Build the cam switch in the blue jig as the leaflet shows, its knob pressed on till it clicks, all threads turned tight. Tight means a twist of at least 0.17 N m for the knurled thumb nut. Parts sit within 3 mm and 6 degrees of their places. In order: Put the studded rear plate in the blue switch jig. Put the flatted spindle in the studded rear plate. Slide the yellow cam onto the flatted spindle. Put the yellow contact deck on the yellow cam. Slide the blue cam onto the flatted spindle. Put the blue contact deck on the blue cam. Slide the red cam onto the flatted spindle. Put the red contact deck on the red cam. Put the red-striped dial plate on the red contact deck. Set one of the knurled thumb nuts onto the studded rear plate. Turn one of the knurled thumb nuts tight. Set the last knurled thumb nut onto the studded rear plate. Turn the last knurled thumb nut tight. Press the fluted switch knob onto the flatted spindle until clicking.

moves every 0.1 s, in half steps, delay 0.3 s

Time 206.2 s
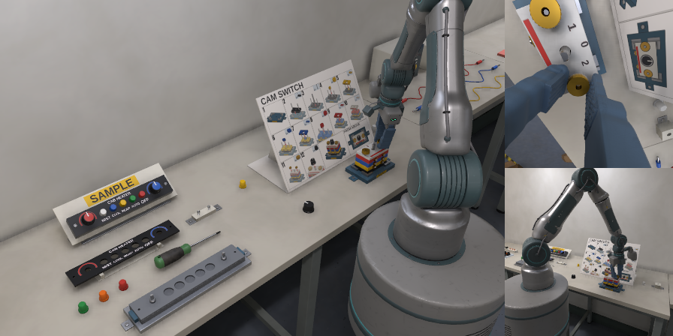C536 R600716588498599513489487599031e600575524

R490496486500386502500
R492496484500382500500
R496498482500380500500
R500498482500380500500
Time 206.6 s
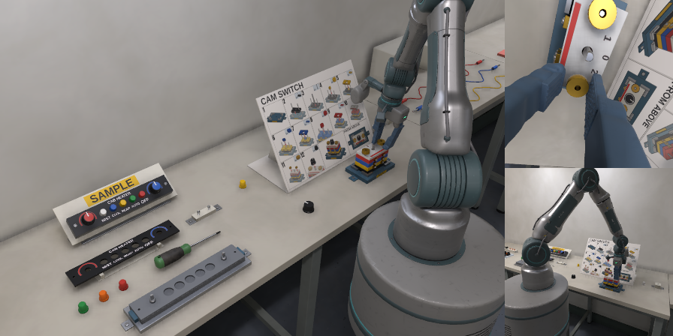C536 R598716587490599509426487566029e602575524

R504498482498380500500
R506496482498380500500
R508498486500380500500
R512498488500380500500
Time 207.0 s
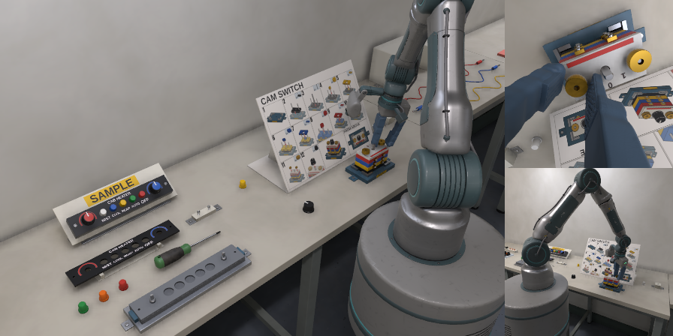C536 R597716584487599497404487474029e602577527

R514498490500382500500
R516496494500382500500
R516496496500380498500
R514496500500380498500
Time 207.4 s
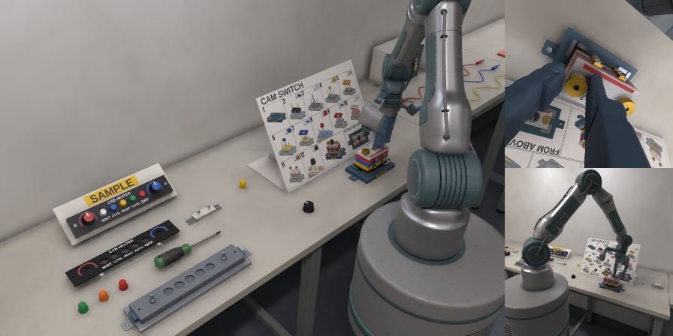C536 R599716581493599489451487414029e601578528

R514498504500382498500
R512498508500382500500
R510498510500380500500
R506496512500380498500
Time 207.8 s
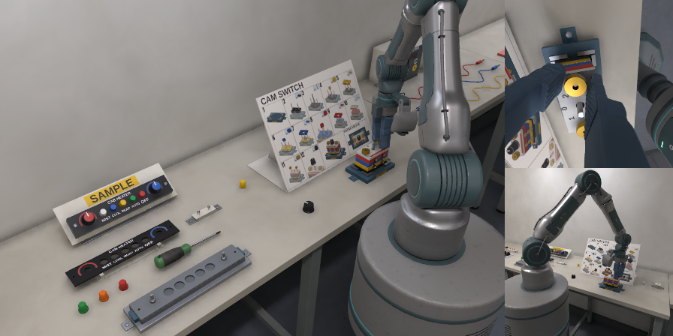C536 R602716581505599488536487408029e599578528

R502496508500408498500
R500498504500456500500
R500498500
hold
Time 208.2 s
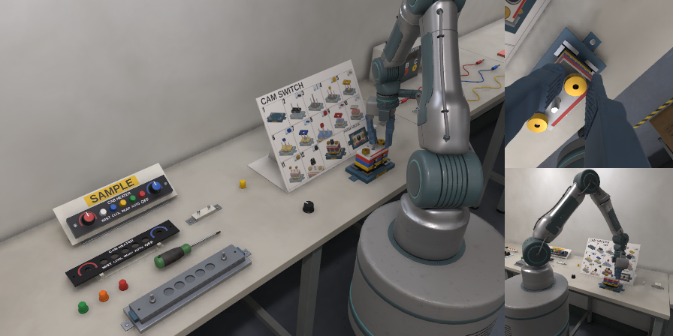C536 R604716584512599496595487470029e598577527

hold
hold
R498496496502518500490
R496496494502540500500
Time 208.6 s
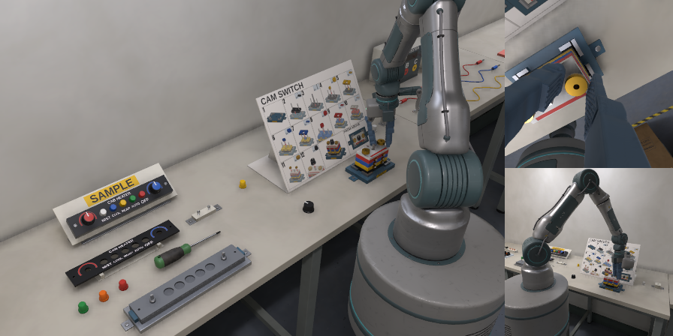C536 R604716584513599498599487489029e597577526

R494496490500574500500
R494498488500602500500
R492498486500616500500
R490498488500620500500
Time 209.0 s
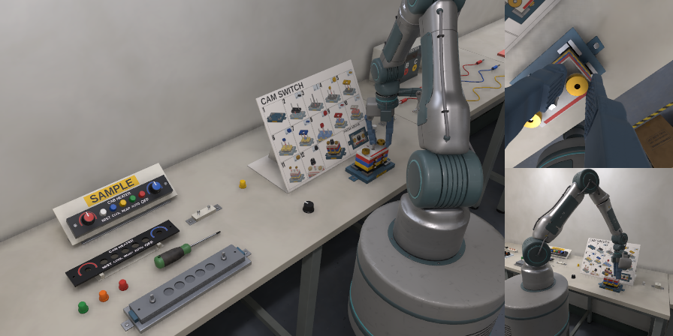C536 R604716584512599496594487469024e597577526

R486498490500620500493
R486498494500620500500
R486498496500620500504
R486498500500620500500
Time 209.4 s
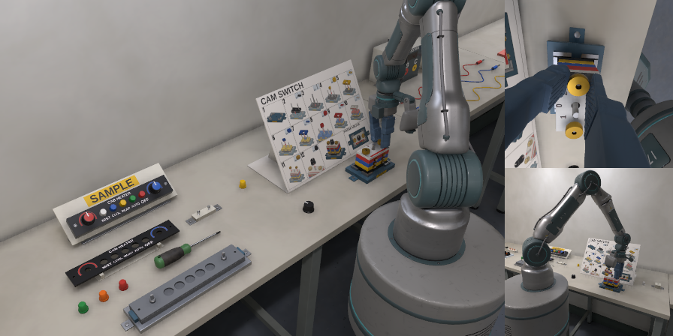C536 R602716582504599487527487405024e599579528

R486498502500618500500
R488498504502618500500
R490498508502620500500
R492498508500620500500
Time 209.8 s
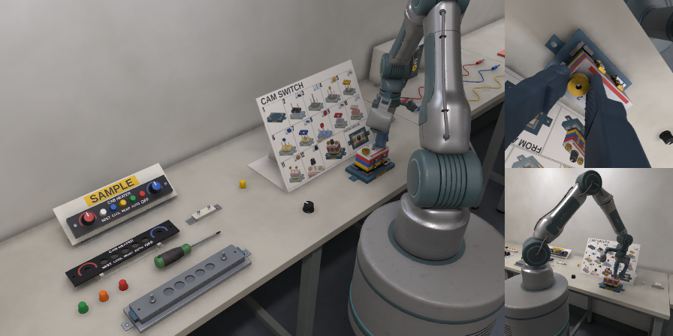C536 R599716582494599488452486413024e601579529

R496498510500620500500
R498498510500618500500
R500498510502618500500
R504498508502618500500
